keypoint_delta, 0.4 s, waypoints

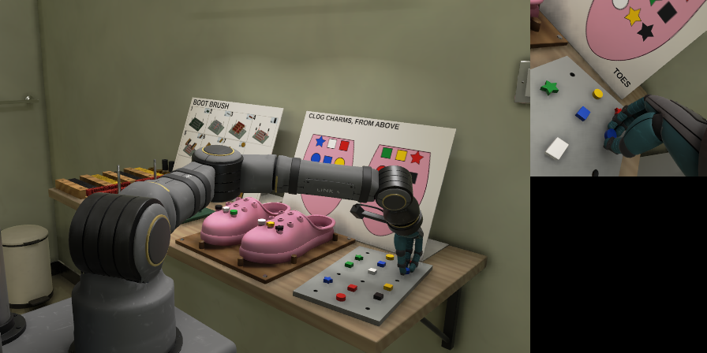R 297 407 905, 0 100 0, 69 0 72, 11, tips 12 26 105, 20 50 106, 5 49 105. Base. Camera 420, 1 24 97, 100 -3 0

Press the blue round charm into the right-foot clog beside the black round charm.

R481474511508500508494500493t501511497i499496498m500496498 B500500500
